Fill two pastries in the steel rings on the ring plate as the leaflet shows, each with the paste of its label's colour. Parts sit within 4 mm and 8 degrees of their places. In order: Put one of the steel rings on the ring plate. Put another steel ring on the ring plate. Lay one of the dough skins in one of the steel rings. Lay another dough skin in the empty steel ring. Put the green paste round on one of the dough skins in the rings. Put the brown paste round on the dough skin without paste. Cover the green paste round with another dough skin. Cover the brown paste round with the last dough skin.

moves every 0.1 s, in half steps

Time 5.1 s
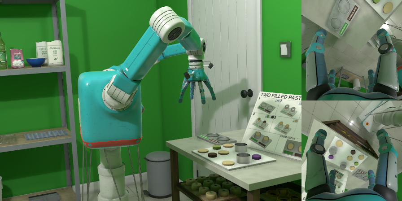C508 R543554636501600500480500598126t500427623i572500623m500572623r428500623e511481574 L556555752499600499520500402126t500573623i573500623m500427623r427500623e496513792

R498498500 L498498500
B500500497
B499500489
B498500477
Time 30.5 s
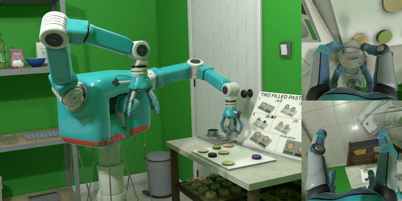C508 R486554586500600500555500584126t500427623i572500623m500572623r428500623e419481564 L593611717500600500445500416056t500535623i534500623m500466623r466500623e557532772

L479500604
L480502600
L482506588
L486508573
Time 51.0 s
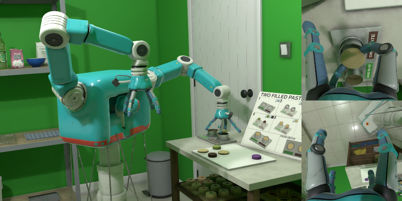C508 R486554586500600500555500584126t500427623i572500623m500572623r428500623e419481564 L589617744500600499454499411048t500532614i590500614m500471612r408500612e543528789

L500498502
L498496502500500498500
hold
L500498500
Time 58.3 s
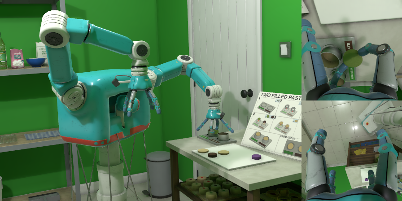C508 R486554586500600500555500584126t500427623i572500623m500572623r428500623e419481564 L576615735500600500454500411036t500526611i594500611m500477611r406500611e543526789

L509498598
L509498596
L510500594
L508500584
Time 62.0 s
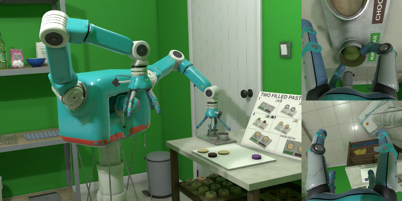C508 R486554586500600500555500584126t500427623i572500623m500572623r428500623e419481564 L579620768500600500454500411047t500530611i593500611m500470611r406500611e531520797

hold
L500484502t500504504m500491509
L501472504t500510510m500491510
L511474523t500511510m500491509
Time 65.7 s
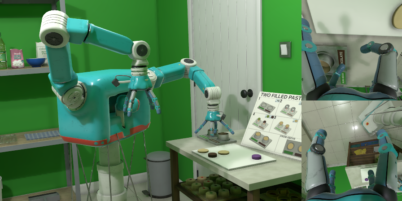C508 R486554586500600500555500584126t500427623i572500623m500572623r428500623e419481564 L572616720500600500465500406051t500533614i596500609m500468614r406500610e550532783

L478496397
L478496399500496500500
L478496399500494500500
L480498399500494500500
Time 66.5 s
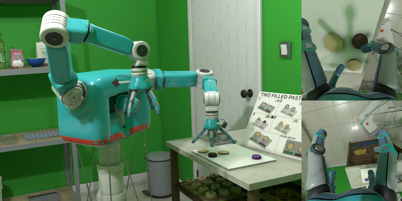C508 R486555585500600500555500584126t500427623i572500623m500572623r428500623e419481564 L563617677499600500472500404053t500534614i596500608m500467614r406500610e566545748

L492514461498496498500
L496516483
L497508495
L498500500500500500500
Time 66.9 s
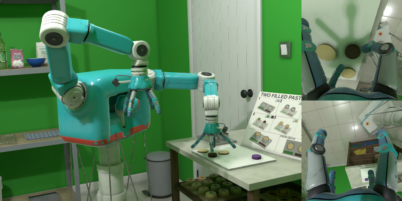C508 R486554586500600500555500584126t500427623i572500623m500572623r428500623e419480564 L562620672500600500474500403053t500534614i596500608m500467614r406500610e567548742

hold
hold
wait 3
L499498504
hold
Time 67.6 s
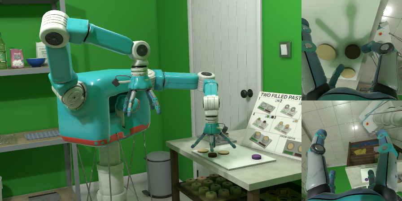C508 R486554585500600500555500584126t500427623i572500623m500572623r428500623e419480564 L562620672500600500474500404053t500534614i596500608m500467614r406500610e567548742

hold
hold
L496506499
L496518499
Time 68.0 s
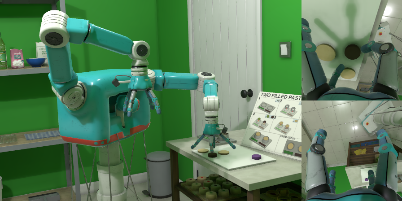C508 R486554585500600500555500584126t500427623i572500623m500572623r428500623e419480564 L562621672500600500474500404053t500534614i596500608m500467614r406500610e567549742

L496526501
L498528502
L500522502
L500514500
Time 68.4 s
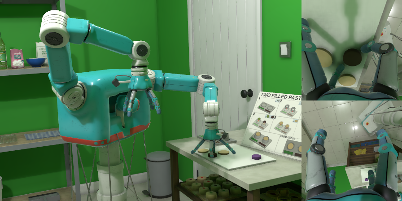C508 R486554586500600500555500584126t500427623i572500623m500572623r428500623e419480564 L562627672500600500474500403053t500534614i596500608m500467614r406500610e567552741

L498506500
hold
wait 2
Lt500494497m500508497r498500498
Lm500510497
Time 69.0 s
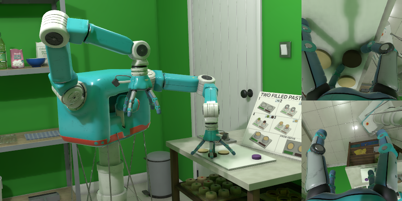C508 R486554585500600500555500584126t500427623i572500623m500572623r428500623e419480564 L562628672500600500474500404051t500532613i596500608m500468613r406500610e566553741

Lm500504498
Lm500504499
Lm500503500
hold
Lt500499500m500502500
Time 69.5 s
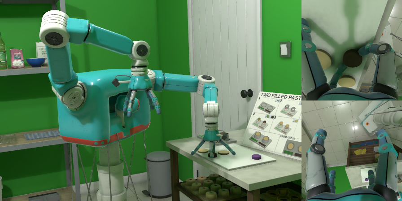C508 R486554585500600500555500584126t500427623i572500623m500572623r428500623e419480564 L562628672500600500474500404038t500528611i596500608m500476611r406500611e566553741

Lt500497500m500502499r498500498
L500490500i498500502r499500499
L500478500
L498464508i497500503m500502499r500500499
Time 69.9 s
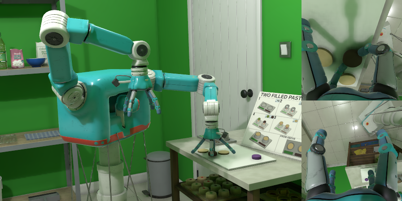C508 R486554585500600500555500584126t500427623i572500623m500572623r428500623e419480564 L562625672500600500474500404036t500526611i595500610m500476611r407500611e567552741

L498454520i497500503
L501454539r499500499
L504460564i499500500
L510470584
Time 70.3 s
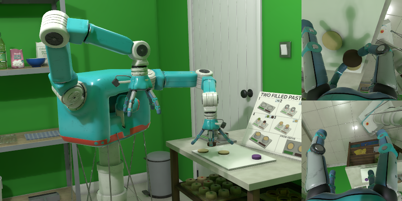C508 R486554585500600500555500584126t500427623i572500623m500572623r428500623e419480564 L563616683500600500474500404036t500526611i592500612m500477611r409500613e566545751

L517482596i501500499
L525490600t500498499
L529494599
L531496597
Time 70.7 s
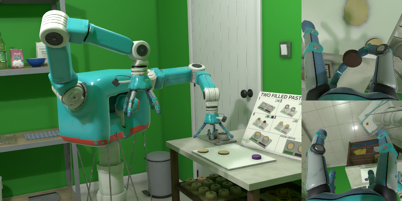C508 R486554586500600500555500584126t500427623i572500623m500572623r428500623e419480564 L568614702500600499474500403035t500525611i591500613m500477611r409500613e559539770

L533498598502500502500
L536498596
L538498597
L541498593
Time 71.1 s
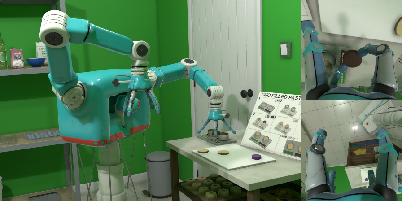C508 R486554586500600500555500584126t500427623i572500623m500572623r428500623e419480564 L576615723499600500474500403035t500525611i591500613m500477611r409500613e549532784

L546500588
L544500578
L539500564
L533502546
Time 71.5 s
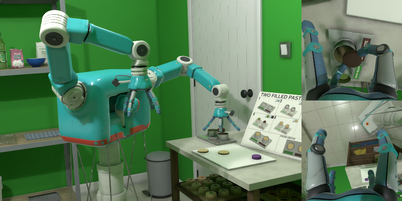C508 R486554586500600500555500584126t500427623i572500623m500572623r428500623e419480564 L586615740499600500474500403035t500525611i591500613m500477611r409500613e543529789

L522504530
L511502515
L503500505m500502500
hold
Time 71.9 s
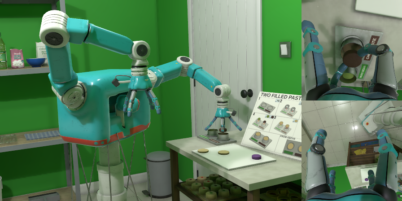C508 R486554586500600500555500584126t500427623i572500623m500572623r428500623e419480564 L589616744499600500474500403034t500525611i591500613m500477611r409500613e543529789

hold
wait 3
L498498498
hold
hold
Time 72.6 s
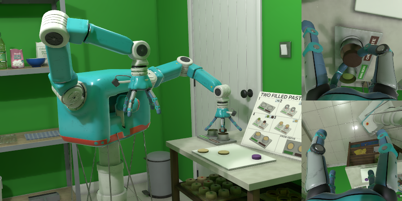C508 R486554586500600500555500584126t500427623i572500623m500572623r428500623e419480564 L589616744499600500474500403034t500525611i591500613m500477612r409500613e543529789

hold
L500506502
L502514502
L502516502e505502495
L500512502
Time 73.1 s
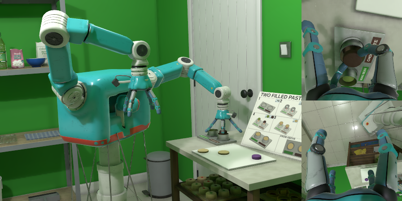C508 R486554586500600500555500584126t500427623i572500623m500572623r428500623e419481564 L589619744499600500474500403034t500525611i591500613m500477612r409500613e544530789

L498504500
hold
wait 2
Li501500499r499500499
Lt500501500i501500500m500501500r499500500
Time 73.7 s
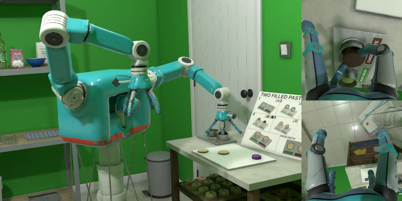C508 R486554586500600500555500584126t500427623i572500623m500572623r428500623e419481564 L589620744499600500474500403034t500525611i591500613m500477612r410500614e545530788

Lt500502500m500498500
Lt500503500i501500499m500497500r499500499
Lt500504500i501500500m500495500
Lt500504500i502500499m500493500r498500499
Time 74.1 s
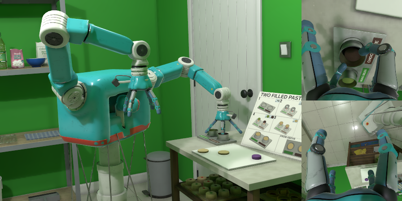C508 R486554586500600500555500584126t500427623i572500623m500572623r428500623e419481564 L589620744499600500474500403041t500529611i592500612m500474612r409500613e545530788

Li503500498m500495500r496500497
Lt500501500i503500497r496500497
Li503500497
Li503500497r498500498
Li502500498r498500498
hold
Lr497500497
L500490502t500504505i502500498m500493507
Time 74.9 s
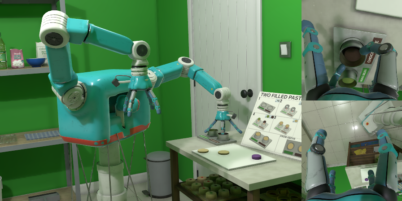C508 R486554586500600500555500584126t500427623i572500623m500572623r428500623e419481564 L589620744499600500474500403047t500530611i592500613m500470612r406500611e545530788

L500478502t500507507i502500498
L494472492m500494505r498500498
L482474478
L475480457500498500500t500503502
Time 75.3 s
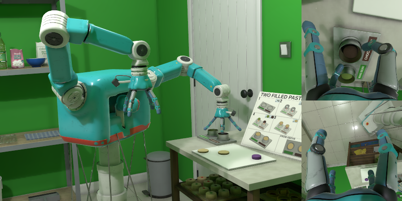C508 R486554586500600500555500584126t500427623i572500623m500572623r428500623e419481564 L588616743500600500474500403060t500537618i590500614m500463618r406500611e544528789

L467488435500496500500t500501501i504500497
L465494418500492500500
L469498411500488500500t500499499r498500498
L475498408500486500500i503500497
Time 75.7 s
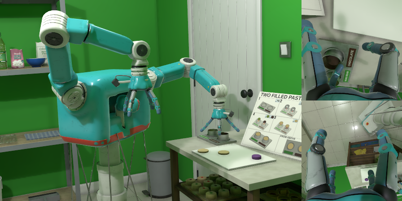C508 R486554586500600500555500584126t500427623i572500623m500572623r428500623e419481564 L581614725500600500480500402062t500538619i593500611m500463618r407500611e549532784

L478498407500486500500i503500497e542520448
L482498406500486500500i503500497r498500498e545522436
L485498404498486500500
L489500405498486498500
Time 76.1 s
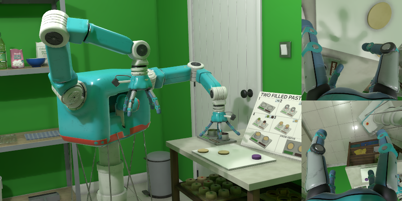C508 R486554585500600500555500584126t500427623i572500623m500572623r428500623e419480564 L577614704500600500490500400061t500537618i593500611m500463618r408500612e558537770

L492506406500486500500r498500498
L499510414500486500500
L503516431500488500500r498500498
L506518454498490498500
